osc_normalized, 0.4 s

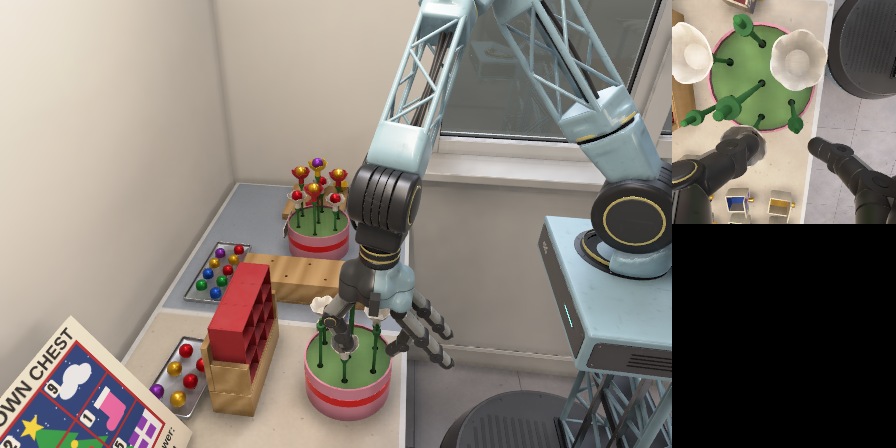R 505 243 178, 3 0 -100, -100 -3 -3, 51, tips 0 -38 175, 30 125 157, 0 36 178, -30 122 160. Base. Camera 473 820 786, 13 -83 -54, -99 -16 0

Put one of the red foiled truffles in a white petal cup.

[0.079, -0.015, 0.366, 0.000, -0.002, -0.034, 0.48, 0.000, 0.025, -0.007, 0.000, -0.010, 0.007, 0.000, -0.026, -0.003, 0.000, 0.000, 0.000, 0.000, 0.000, 0.000]
